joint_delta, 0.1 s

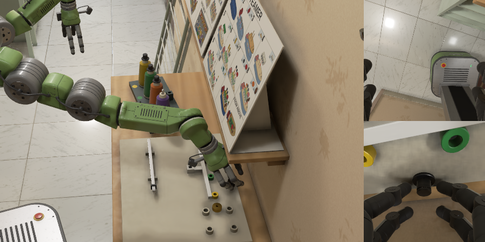R joints 30 48 15 24 20 -62 -79, 723 -552 35, 50 -24 -83, 43 90 0, 31, tips 18 -23 147, 18 23 147, -18 23 147, -18 -23 146. L joints 18 -34 97 54 70 -159 142, 427 308 127, 0 0 -100, 0 -100 0, 126, tips 18 74 147, 18 -74 147, -18 -74 147, -18 74 147. Torso joints 732. Base. Camera 123 -1537 1144, 31 73 -61, 92 -38 1

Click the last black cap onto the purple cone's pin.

R500499501501500500500499t500501500i500499500m500499500r500501500 L500500500499500500500500 B500500500
